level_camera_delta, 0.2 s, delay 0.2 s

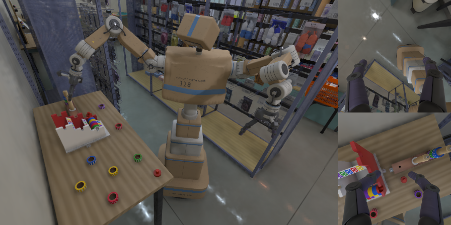R -564 561 882, -38 92 -10, -25 0 97, 64, tips 0 -40 146, 0 40 147. L 437 537 572, 0 100 0, -100 0 8, 126, tips 0 75 146, 0 -74 147. Base. Camera 772, 3 60 80, 100 -5 0

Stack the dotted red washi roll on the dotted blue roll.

R534500460501479493500t500499500i500500500 L500500500 B500500500
